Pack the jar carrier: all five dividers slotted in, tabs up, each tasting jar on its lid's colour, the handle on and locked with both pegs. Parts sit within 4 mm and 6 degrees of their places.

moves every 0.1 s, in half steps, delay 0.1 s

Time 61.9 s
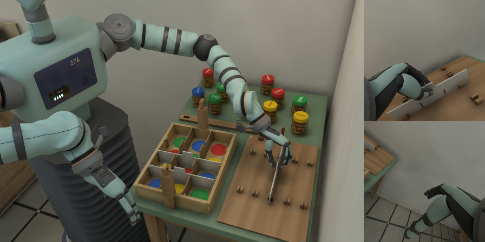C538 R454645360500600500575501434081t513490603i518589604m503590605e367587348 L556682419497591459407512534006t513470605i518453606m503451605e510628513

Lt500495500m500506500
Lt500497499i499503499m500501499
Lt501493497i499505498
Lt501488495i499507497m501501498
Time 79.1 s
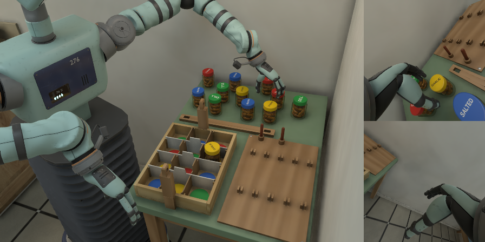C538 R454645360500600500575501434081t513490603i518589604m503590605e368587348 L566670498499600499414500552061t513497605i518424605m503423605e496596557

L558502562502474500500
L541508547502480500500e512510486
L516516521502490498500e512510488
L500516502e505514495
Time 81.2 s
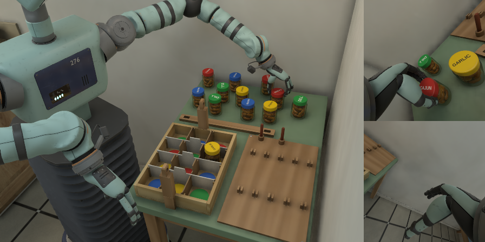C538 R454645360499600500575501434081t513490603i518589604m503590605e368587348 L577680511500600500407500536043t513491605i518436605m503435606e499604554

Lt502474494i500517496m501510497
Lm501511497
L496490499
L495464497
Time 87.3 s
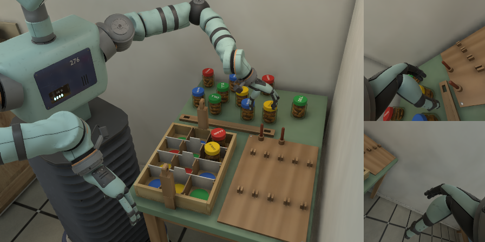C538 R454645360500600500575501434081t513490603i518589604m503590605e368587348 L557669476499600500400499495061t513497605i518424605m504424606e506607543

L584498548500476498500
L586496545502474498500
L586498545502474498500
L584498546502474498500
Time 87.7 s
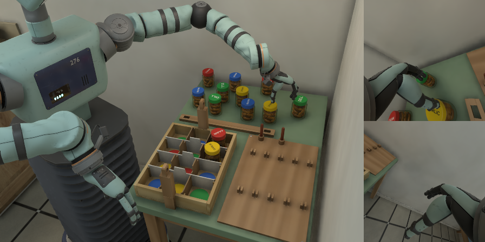C538 R454645360500600500575501434081t513490603i518589604m503590605e368587348 L577670487499600500403499476061t513497605i518424605m504424606e507609539

L579500542502476498500
L568504536500480498500
L538512519500488498500
L509520506
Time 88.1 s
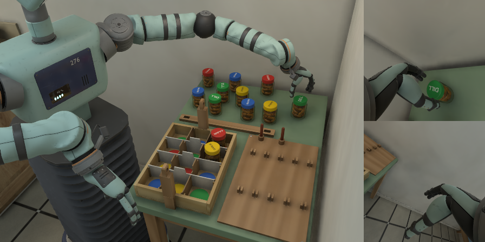C538 R454645360500600500575501434081t513490603i518589604m503590605e368587348 L594671495499600499408499460061t513497605i518424605m504424606e510614529

L498514500
L496502499502500498500
hold
hold
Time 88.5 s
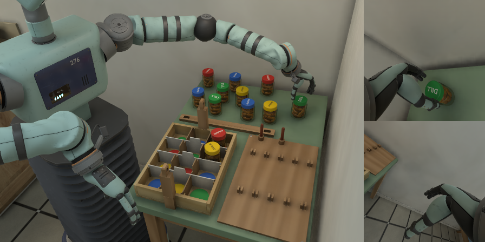C538 R454645360500600500575501434081t513490603i518589604m503590605e368587348 L594674496500600500409500459061t513497605i518424605m504424606e511616527

hold
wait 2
L494494501
hold
hold
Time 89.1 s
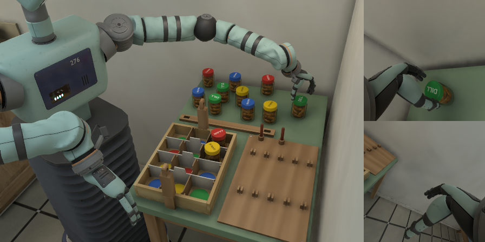C538 R454645360500600500575501434081t513490603i518589604m503590605e368587348 L594674496500600500409500459061t513497605i518424605m504424606e510616527

hold
L498516500t500496500i500505500m500505500
L496534501
L496528501t500496500i500505500m500505500
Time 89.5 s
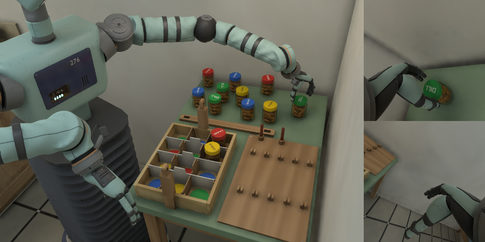C538 R454645360500600500575501434081t513490603i518589604m503590605e368587348 L594677496500600500409500459057t513496605i518426605m504426606e510616526

L498514500t500496500i500505500m500505500
L496504501t500496500i500505500m500505500
L496498501t500496500i500505500m500505500
Lt500496500i500502500m500506500
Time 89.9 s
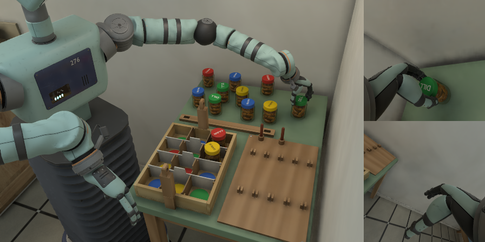C538 R454645360500600500575501434081t513490603i518589604m503590605e368587348 L594681496500600500409500459047t513491605i518432605m504432606e510619525

Lt500500499m500501500
Lt500491499i500506499m500503499
Lt501481497i499512498m500506498
Lt502474495i499515497m500508497
Lm500508498
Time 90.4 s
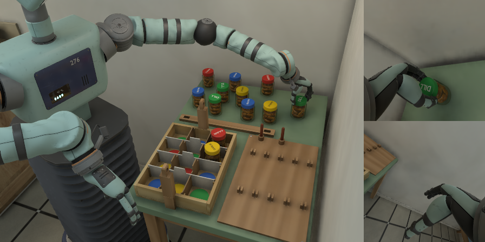C538 R454645360500600500575501434081t513490603i518589604m503590605e368587348 L594681496500600500409500459043t513490604i518434605m504434605e510619525

Lt502474495i500516497m500510498
hold
L496490501
L491462496500502500500t501482497i499512498m500508498
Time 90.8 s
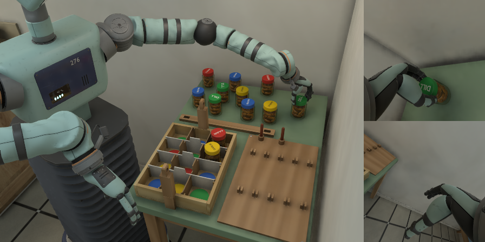C538 R454645360500600500575501434081t513490603i518589604m503590605e368587348 L594681496500600500409500459041t513489604i518435605m503434605e510619525

L484430489500506500500
L467414474500514500500t501480496i499513498e497452529
L449416456500522500500t501477495i499515497m501509497
L435432445500528500500t501474495i499516497m501510498
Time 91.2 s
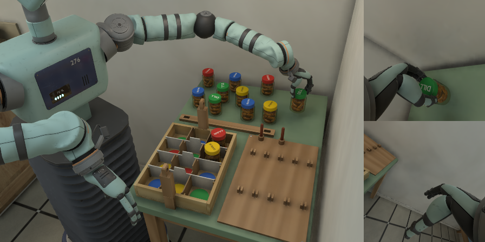C538 R455645360499600500575501434081t513490603i518589604m503590605e367587348 L591669493500600500407500464042t513489604i518435605m503434605e510612531

L427448434500532500500
L422462429500534502500
L419472427498536502500
L417480426498538500500
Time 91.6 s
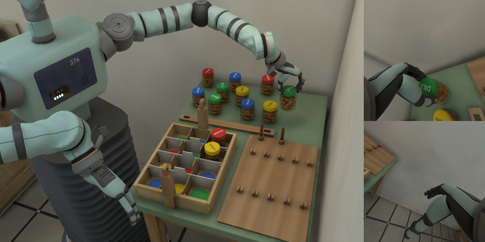C538 R454645360499600500575501434081t513490603i518589604m503590605e368587348 L576658479501600501401501487041t513489605i518435605m503434606e508605537

L417486426500538500500
L417490426500536502500
L417492426498536502500
L417494424498538502500
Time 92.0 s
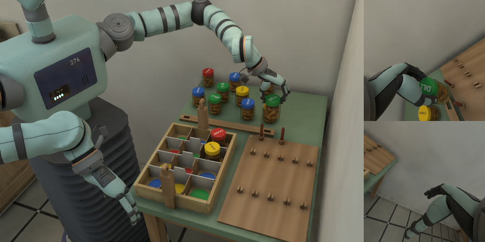C538 R454645360499600500575501434081t513490603i518589604m503590605e368587348 L558656463501600501401501515041t513489605i518435605m503434606e508605537

L417496424500538502500e511508470
L417496426500538500500e510508468
L418496428500538500500
L418494428498536500500
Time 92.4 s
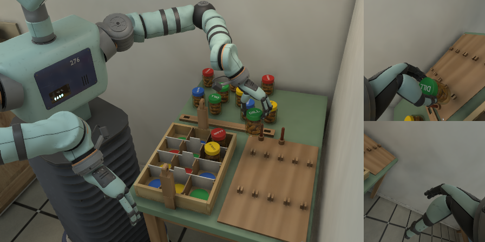C538 R454645360499600500575501434081t513490603i518589604m503590605e368587348 L541656446501600500409500543041t513489605i518435605m503434606e510607531

L418496428498536502500
L419496427500536502500
L419496427500536500500
L419496427498538500500
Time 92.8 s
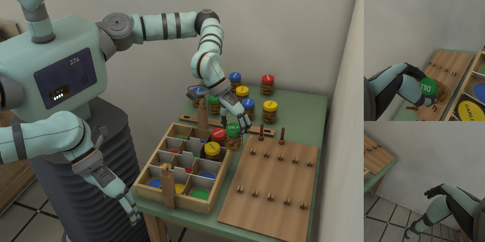C538 R454645360500600500575501434081t513490603i518589604m503590605e368587348 L523656430500600500425500566041t513489605i518435605m503434606e512610520

L419496427498538500500
L418498430500536500500
L423500433500534500500
L440506448498526500500
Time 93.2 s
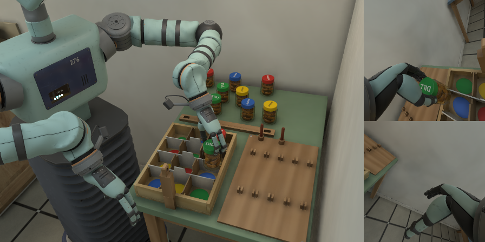C538 R454645360500600500575501434081t513490603i518589604m503590605e368587348 L505656414501600500446500584041t513489605i518435605m503434606e512615505

L461512466498518500500
L481508485
L494500499
hold
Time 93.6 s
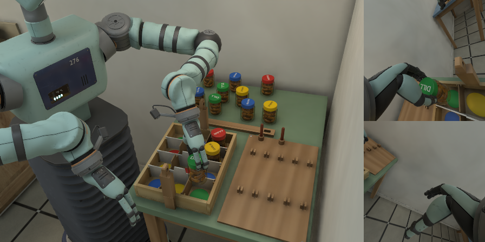C538 R454645360500600501575501434081t513490603i518589604m503590605e368587348 L496658405501600500459500591041t513489605i518435605m503434606e511618497

hold
hold
L498496500500502500500
L498514502
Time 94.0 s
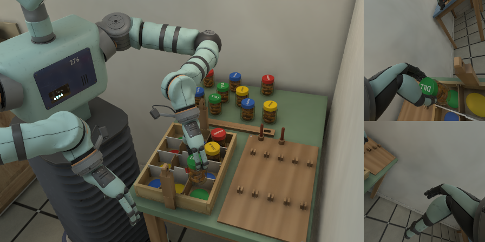C538 R454645360500600501575501434081t513490603i518589604m503590605e368587348 L496659405501600500459501591041t513489605i518435605m503434606e511618497

L496546503
L498566502
L498570502
L499558504
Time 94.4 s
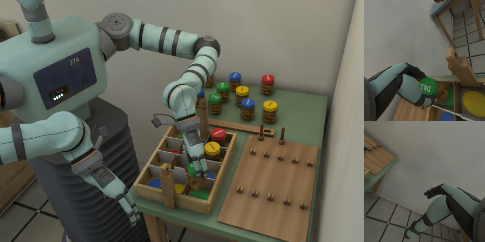C538 R454645360500600501575501434081t513490603i518589604m503590605e368587348 L496668405500600500460500592041t513489605i518435605m503434606e510624498

L499538504
L496520503t501487498i499508499m500505499
L498506500t501500500i500501500m500501500
Lt500501500i500499500m500499500
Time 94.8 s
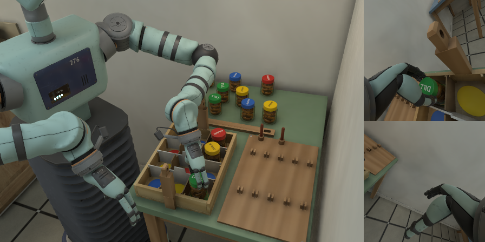C538 R454645360500600501575501434081t513490603i518589604m503590605e368587348 L496678405500600500460500592042t513489605i518435605m503434606e508630498

L498498502t500501500i500499500m500498500
Lt500501500i500498500m500498500
Lt500502500i500498500m500497500
Lt500505500i500494500m500495500
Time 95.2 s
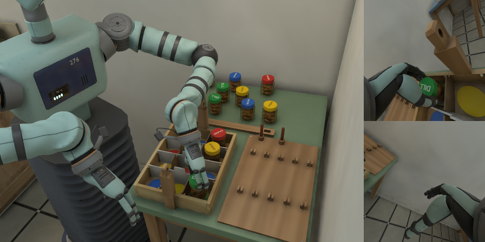C538 R454645360500600501575501434081t513490603i518589604m503590605e368587348 L496678405500600500460500592047t513492605i518432605m503432606e508630498

Lt500503500i500495500
Li500497500
L501498504m500499499
Lt500499500
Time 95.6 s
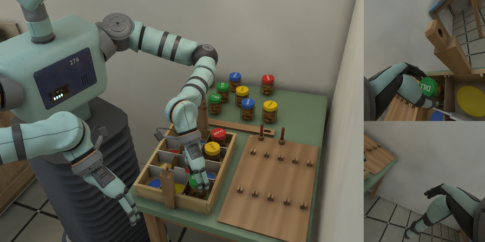C538 R454645360500600501575501434081t513490603i518589604m503590605e368587348 L496679405500600500460500592055t513495605i518427605m503427606e508630498

hold
hold
L501464506500498500500
L507434517500494500500t500503500i500497500m500497500
L525440546500488500500t500504500i500496500m500496500
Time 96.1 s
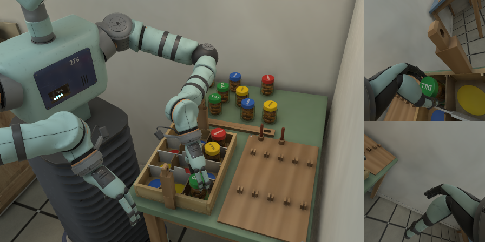C538 R454645360500600501575501434081t513490603i518589604m503590605e368587348 L496676406500600500459500591054t513494605i518427605m503427605e509629499

L542462576500480500500
L551478588500474502500e511466579
L554488594500474502500
L554494594502474500500
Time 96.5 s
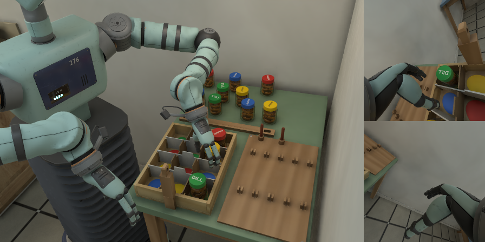C538 R454645360500600501575501434081t513490603i518589604m503590605e368587348 L504667420500600499447501585061t513497605i518424605m503424605e512620512

L552496592502472500500
L552498592500472500500
L554498592500474500500
L552498592502474500500
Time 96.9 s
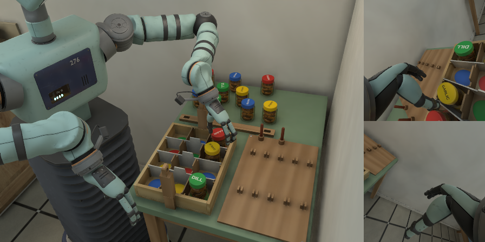C538 R454645360500600501575501434081t513490603i518589604m503590605e368587348 L517666440500600499430501572062t513498605i518424605m503423605e509614532

L552498592502474500500
L554498592500474500500
L554498592500472500500
L552496592502472500500
